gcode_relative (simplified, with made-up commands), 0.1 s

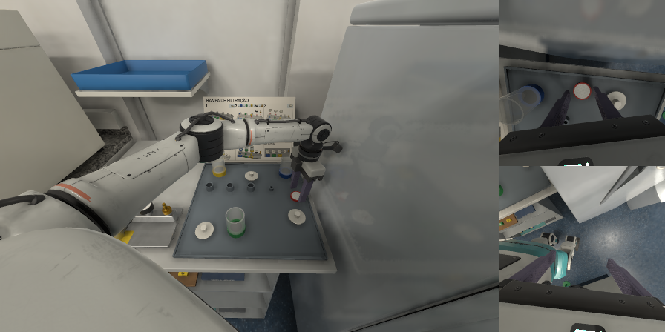R 161 -243 1179, 0 0 -100, 0 -100 0, 128. L 589 106 897, 0 0 -100, -71 -71 0, 58. Base. Head 31 40. Camera 143 44 1371, 65 40 -64, 52 -85 0

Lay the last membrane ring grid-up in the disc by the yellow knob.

T2 G91 G1 X-0.1 Y0.1 Z-3.6
